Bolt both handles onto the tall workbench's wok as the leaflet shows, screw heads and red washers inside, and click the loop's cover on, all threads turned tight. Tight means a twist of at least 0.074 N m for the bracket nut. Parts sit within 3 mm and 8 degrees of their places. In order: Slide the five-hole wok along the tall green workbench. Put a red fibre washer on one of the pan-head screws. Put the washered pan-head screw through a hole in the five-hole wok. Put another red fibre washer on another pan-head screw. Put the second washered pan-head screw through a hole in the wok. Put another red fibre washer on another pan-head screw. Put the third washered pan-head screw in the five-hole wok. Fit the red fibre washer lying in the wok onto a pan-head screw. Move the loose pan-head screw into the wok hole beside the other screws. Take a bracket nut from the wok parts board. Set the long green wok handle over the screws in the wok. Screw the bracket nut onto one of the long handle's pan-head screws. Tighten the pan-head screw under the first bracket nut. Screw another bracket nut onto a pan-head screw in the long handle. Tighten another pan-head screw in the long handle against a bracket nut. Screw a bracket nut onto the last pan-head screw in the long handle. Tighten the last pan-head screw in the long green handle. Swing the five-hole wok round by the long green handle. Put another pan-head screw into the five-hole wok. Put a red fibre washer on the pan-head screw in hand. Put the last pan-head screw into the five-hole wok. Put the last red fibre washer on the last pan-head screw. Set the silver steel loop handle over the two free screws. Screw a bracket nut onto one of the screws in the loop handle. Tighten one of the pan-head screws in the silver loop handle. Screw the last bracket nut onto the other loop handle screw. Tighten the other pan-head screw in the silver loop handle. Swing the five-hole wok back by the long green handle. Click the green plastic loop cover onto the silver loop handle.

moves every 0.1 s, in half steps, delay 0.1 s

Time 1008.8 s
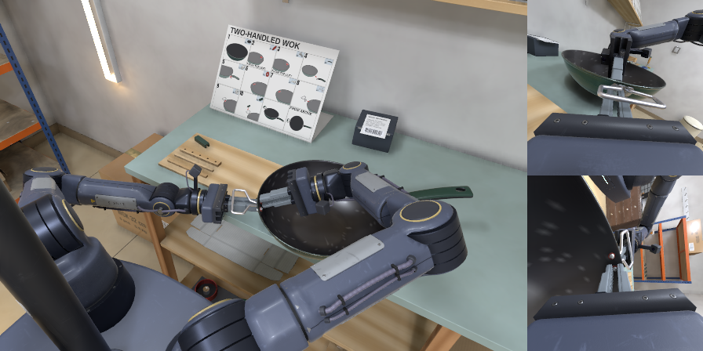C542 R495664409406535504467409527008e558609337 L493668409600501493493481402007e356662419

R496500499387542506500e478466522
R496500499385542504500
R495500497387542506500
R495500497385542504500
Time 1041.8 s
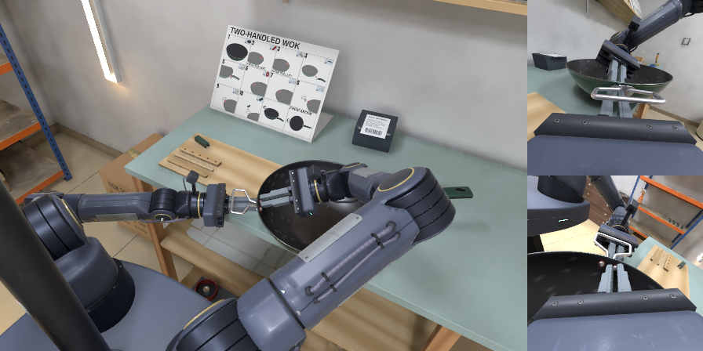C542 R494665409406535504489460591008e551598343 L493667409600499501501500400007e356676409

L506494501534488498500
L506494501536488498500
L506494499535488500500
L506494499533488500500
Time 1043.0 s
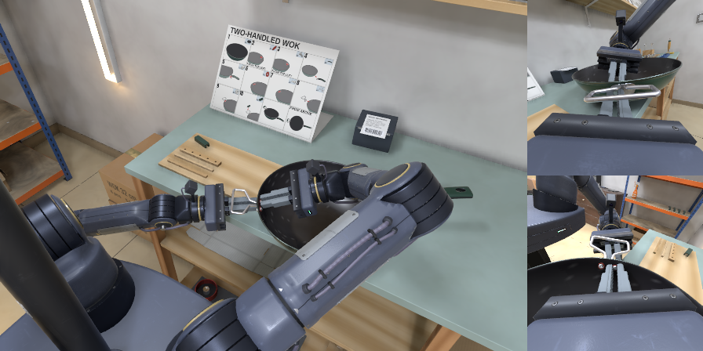C542 R494665409407535505497479598008e550596344 L493667409600498508508519402007e358682403

R487500496466510504500 L508494497465512498500
R487500496466510502500 L508494497467512500500
R487502496466512502500 L508494497480508500500
R487502496468510502500 L508494497494502499500
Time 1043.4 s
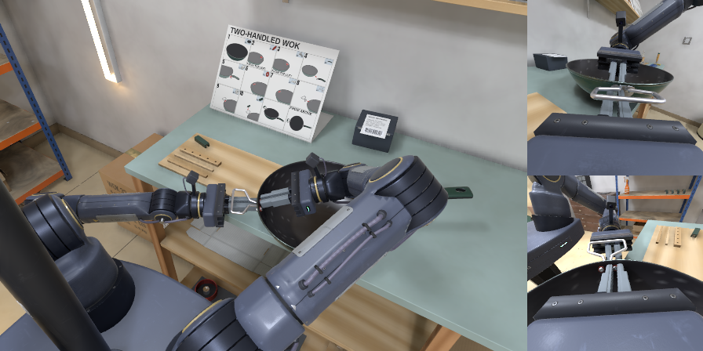C542 R494665409406535504506503600008e548594346 L493667409600499499499496400007e356673411

R489502496478506502500 L508494499510496498500
L506494501524490498500
L506494501532488498500
L506494501534486498500
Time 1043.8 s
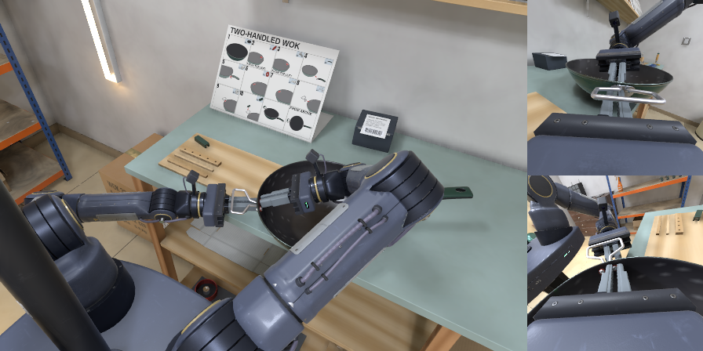C542 R494665409406535504511518598007e546593347 L493667409600499501501500400007e356675410

L506494499536486498500
L506494499536486500500
L506494499535488500500
L506494499532490498500
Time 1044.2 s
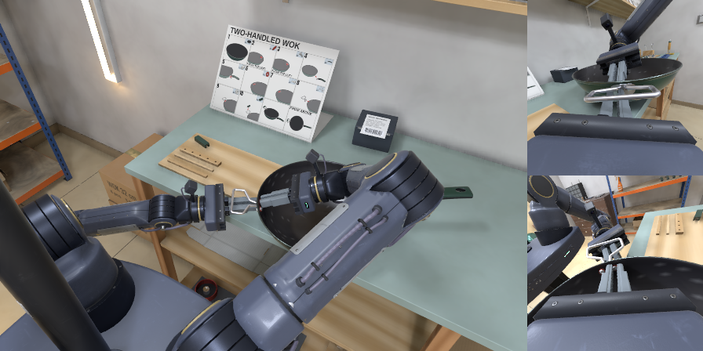C542 R494665409406535504511518598007e546593347 L493667410599498510510524403007e358685401

L508494499522492498500
hold
hold
R487500498500498500506 L508494497510498498500e507500507
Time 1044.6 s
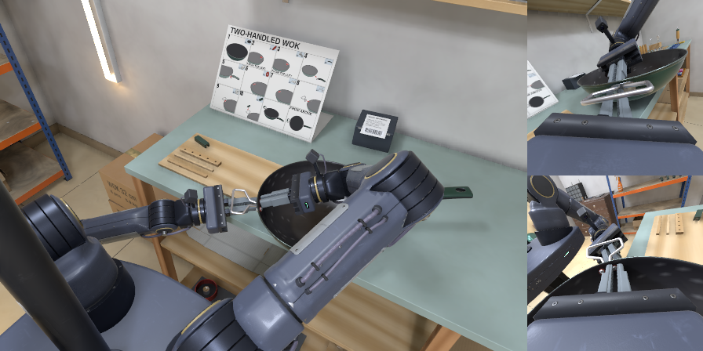C542 R494665409406535504511518598007e546593347 L493667410599496515515538409007e359689397

L508494499518494499500e507500507
L506494499522492500500e509502506
L508494497520494498500e511502504
L508496497514496499500e511504504
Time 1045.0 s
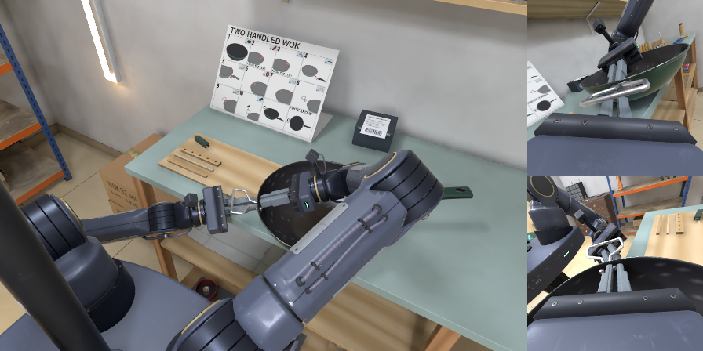C542 R494665409407535504511518598008e546593347 L493667410598495518518546413007e359689397

Le509502504
hold
L508496497
hold
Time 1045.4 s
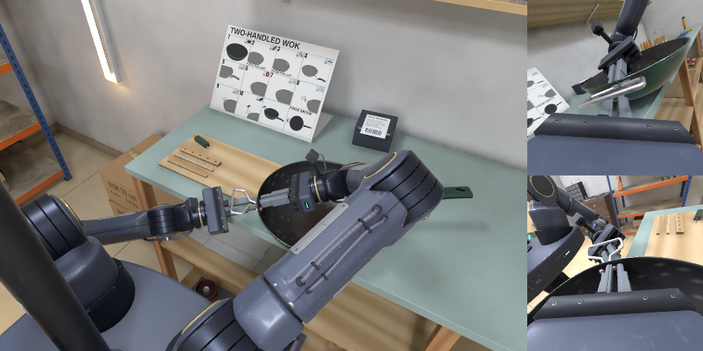C542 R494665409407535504511518598008e546593347 L493667410598494520520551416007e359689397

R491500497 L503498495
R495498497 L499498496500500498510
L497498496496502499504
L497500496492504499500
L499500496482508501500
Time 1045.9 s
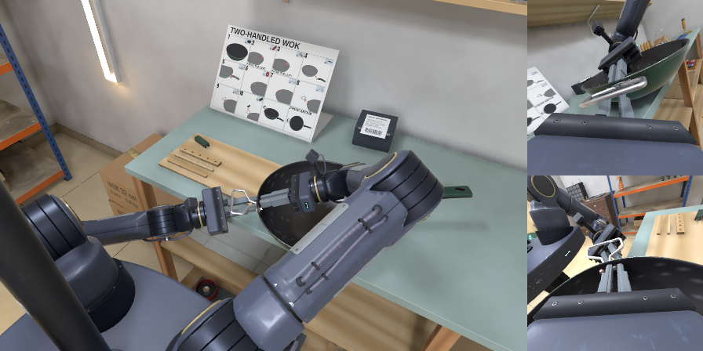C542 R494665409406535504510518598008e546593347 L492667410598493519520549415017e359689396

L500500498470512501500
L500498498462514501500
L500498498459514499500
L499498496459514499500
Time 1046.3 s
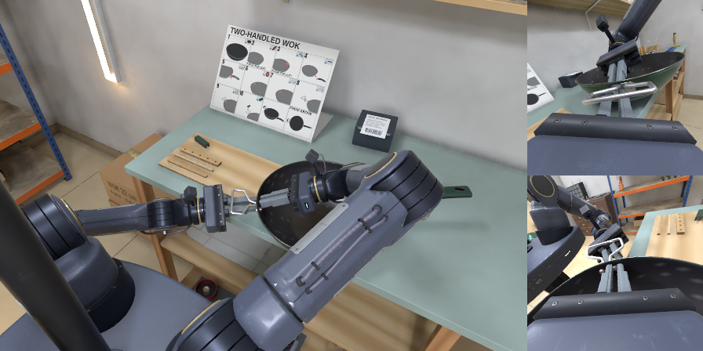C542 R494665409406535504510518598008e546593347 L493667410599497512512530405011e357683403

L499498496459516499500
L501498496461516499500
L502498498469512499500
hold
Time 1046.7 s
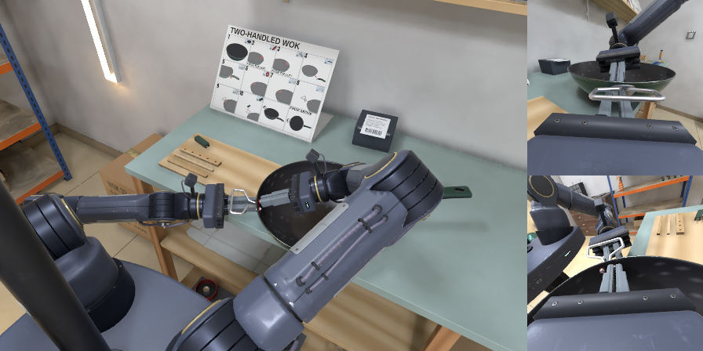C542 R495664409406535504510518598003e546593347 L492667409600498501502502400011e356675409

L500498498
hold
R500498498 L500498498500500500500
hold
hold
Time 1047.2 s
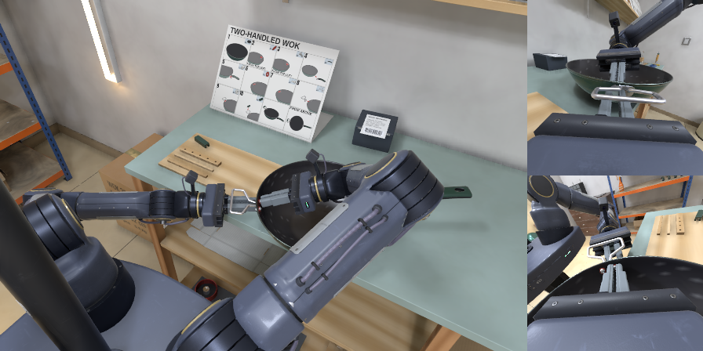C542 R495664409406535503510518598003e546593347 L492667409600499500500497400011e356672411

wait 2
R500500498500500500510 L502500498484506499500
L501500496469512499500
R500498498 L502498498474510501500
R500496500500500500504
